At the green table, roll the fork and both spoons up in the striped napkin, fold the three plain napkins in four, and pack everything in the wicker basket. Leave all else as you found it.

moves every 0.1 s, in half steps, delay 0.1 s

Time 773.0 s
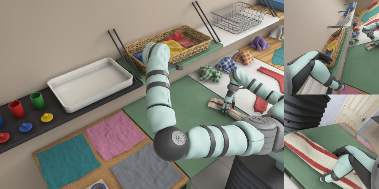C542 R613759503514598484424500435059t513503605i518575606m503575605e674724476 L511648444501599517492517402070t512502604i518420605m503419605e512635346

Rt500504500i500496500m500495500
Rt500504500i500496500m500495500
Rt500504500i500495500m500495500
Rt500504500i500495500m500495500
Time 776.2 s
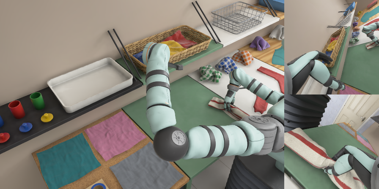C542 R613759503514598484424501435003t512524606i515539604m504540606e674724476 L511648444501599517492517402070t512502604i518420605m503419605e512635346

hold
Ri499494497
hold
hold
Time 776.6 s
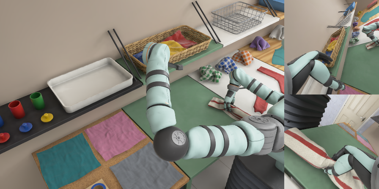C542 R613759503514598484424500435003t512523606i518538604m504540606e674725476 L511648444501599517492517402070t512502604i518420605m503419605e512635346

hold
Rt502519495
R503494499
R503486499
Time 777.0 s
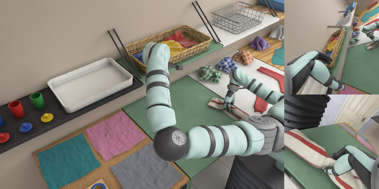C542 R613759503514598484424500435003t512525605i519539605m504541606e674725476 L511648444501599517492517402070t512502604i518420605m503419605e512635346

R501474498
R501460498
R502450501500502500500
R500444500500506500500t502520494i497491496m500493497e510488519
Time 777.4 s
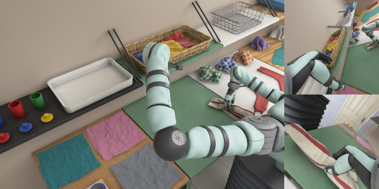C542 R613754503514598485424501435003t512525606i519540605m504541606e675723478 L511648444501599517492517402070t512502604i518420605m503419605e512635346

R499444497499508502500t502521493e507488516
R498444496499508502500t503523492i497489495m500492496e510486519
R496446495500510500500
R494448494500510500500
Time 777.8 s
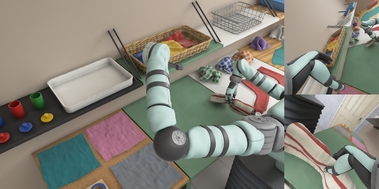C542 R613742502513598484421500439003t512525606i518540605m503541606e678720483 L511648444501598517492517402070t512502604i518420605m503419605e512635346

R493454492499508502500
R497468494498506499500m503492496
R498480496498504499500
Rt503521493
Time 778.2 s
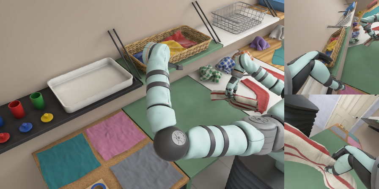C542 R611733501512598483417501444000t511528605i522539605m504541606e680717487 L511648444501599517492517402070t512502604i518420605m503419605e512635346

hold
hold
R503496499
hold
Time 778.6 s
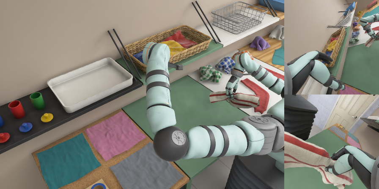C542 R611733501512598483417501445000t511528605i522539605m507541607e680717487 L511648444501599517492517402070t512502604i518420605m503419605e512635346

hold
hold
hold
hold
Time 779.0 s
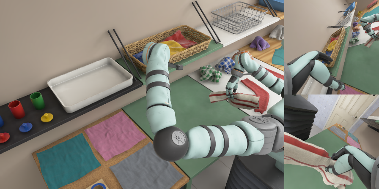C542 R611732501512598483417500445000t511528605i522539605m507541607e680717487 L511648444501599517492517402070t512502604i518420605m503419605e512635346

hold
hold
hold
hold
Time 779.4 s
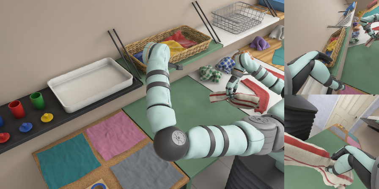C542 R611732501512598483417500445000t510529605i522539605m507541607e680717487 L511648444501599517492517402070t512502604i518420605m503419605e512635346

hold
hold
hold
hold
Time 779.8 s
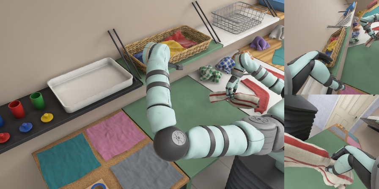C542 R611732501512598483417500445000t510529605i522539605m507541607e680717487 L511648444501599517492517402070t512502604i518420605m503419605e512635346

hold
hold
hold
hold
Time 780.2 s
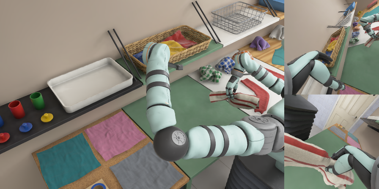C542 R611732501512598483417500445000t510529605i522539605m507541607e680717487 L511648444501599517492517402070t512502604i518420605m503419605e512635346

hold
hold
hold
hold
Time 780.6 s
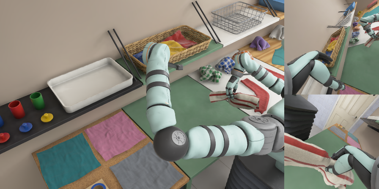C542 R611732501512598483417501445000t510529605i522539605m507541607e680717487 L511648444501599517492517402070t512502604i518420605m503419605e512635346

hold
hold
hold
hold
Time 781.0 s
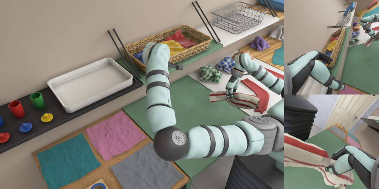C542 R611732501512598483417501445000t510529605i522539605m507541607e680717487 L511648444501599517492517402070t512502604i518420605m503419605e512635346

hold
hold
hold
hold
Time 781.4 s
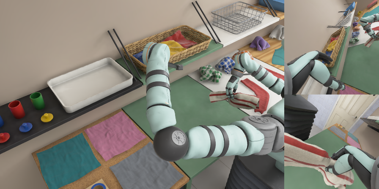C542 R611732501512598483417500445000t510529605i522539605m507541607e680717487 L511648444501599517492517402070t512502604i518420605m503419605e512635346

hold
hold
hold
hold
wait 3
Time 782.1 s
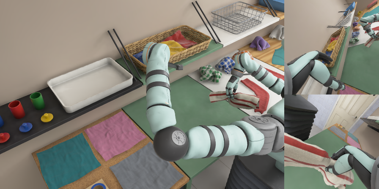C542 R611732501512598483417500445000t510529605i522539605m507541607e680717487 L511648444501599517492517402070t512502604i518420605m503419605e512635346

hold
hold
hold
hold
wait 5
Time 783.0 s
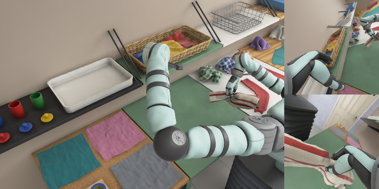C542 R611732501512598483417500445000t510529605i522539604m507541607e680717487 L511648444501599517492517402070t512502604i518420605m503419605e512635346

hold
hold
hold
hold
hold
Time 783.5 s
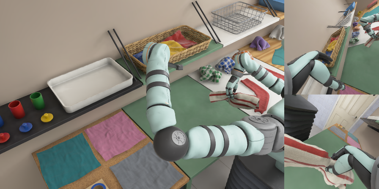C542 R611732501512598483417500445000t510529605i522539604m507541607e680717487 L511648444501599517492517402070t512502604i518420605m503419605e512635346

hold
hold
hold
hold
R501490498502502501500
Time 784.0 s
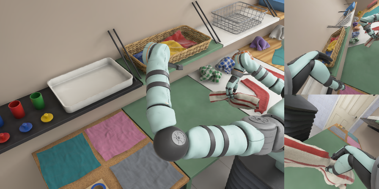C542 R611732501512598483417501445000t510529605i522539604m507541607e680717487 L511648444501599517492517402070t512502604i518420605m503419605e512635346

R501482498502504504500
R500470496502508504500e499502497
R499460495504514505500
R497452494505516507500
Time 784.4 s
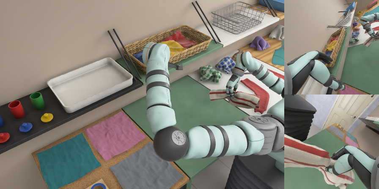C542 R611729501510598484415500448000t510529605i522539604m507541607e680717487 L511648444501599517492517402070t512502604i518420605m503419605e512635346

R497446494505518507500
R497444494505518507500
R497444494507518508500
R495446493507520508500e496494507
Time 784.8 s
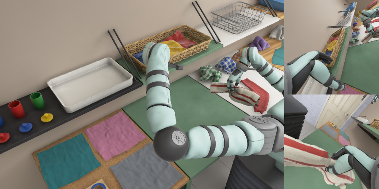C542 R609718500503599487409497460000t510529605i522539604m507541607e682715489 L511648444501599517492517402070t512502604i518420605m503419605e512635346

R495448493505520507500e493494508
R493450492502520504500e495488513
R493452492501522503500
R492454493502524504500
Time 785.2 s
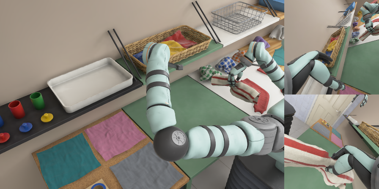C542 R607707498496600492404494474000t510529605i522539604m507541607e681713491 L511648444501599517492517402070t512502604i518420605m503419605e512635346

R492454493502524504500
R492454493501524503500
R493454492500524504500e490480517
R492456491500524504500
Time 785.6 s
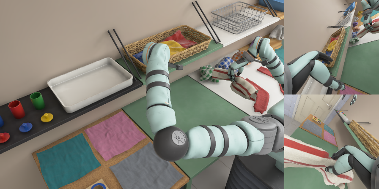C542 R605698497493600494401492492000t510529605i521538604m507541607e681708496 L511648444501599517492517402070t512502604i518420605m503419605e512635346

R491456492501524503500
R491456492502524504500
R491456492502524504500
R489458491501524503500e484464523
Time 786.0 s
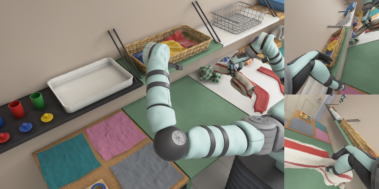C542 R602688496489599497401490511000t509529605i521538604m507541607e679701501 L511648444501599517492517402070t512502604i518420605m503419605e512635346

R489456491500524504500
R487456490501524505500
R487456490502524504500
R489454491501524503500
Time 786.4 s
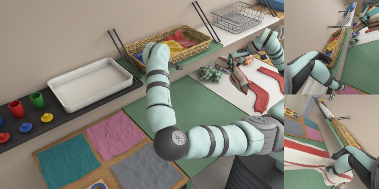C542 R599678494486599501406487531000t509529605i521538604m507541607e675687508 L511648444501599517492517402070t512502604i518420605m503419605e512635346

R486454492500524504500e479442520
R484454491501524505500e474442517
R483454493501524505500e475436516
R482454494501524505500e475434511
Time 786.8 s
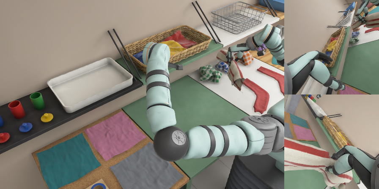C542 R595670493484599504413484546000t509529605i521538604m507541607e672676512 L511648444501599517492517402070t512502604i518420605m503419605e512635346

R481452493501524505500e473432507
R478452494501524505500e471430502
R477454496500524504500e470432499
R475452495500524504500e468434495
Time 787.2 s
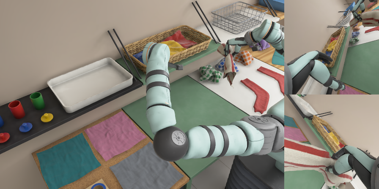C542 R590660492482598508424481562000t509529605i521538604m507541607e666660513 L511648444501599517492517402070t512502604i518420605m503419605e512635346

R472454496501522505500
R471452497501522505500
R473454498501524505500
R476456498501522505500
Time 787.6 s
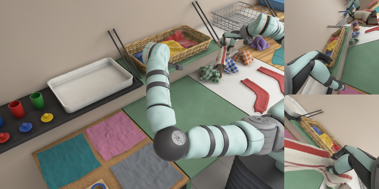C542 R583650492480597512439478576000t509529605i521538604m507541607e658641511 L510648444501599517492517402070t512502604i518420605m503419605e512635346

R479462497502518504500
R485472498501512503500
R493482500501508503500
R500490500
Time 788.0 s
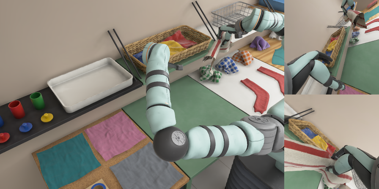C542 R578643491480597516449476583000t509529605i521538604m507541607e654633507 L510648444501598517492517402070t512502604i518420605m503419605e512635346

hold
hold
hold
hold
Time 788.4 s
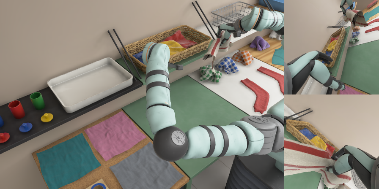C542 R578643491480597516450476583000t509529605i521538604m507541607e654632507 L511648444501599517492517402070t512502604i518420605m503419605e512635346

hold
hold
R505498499
hold
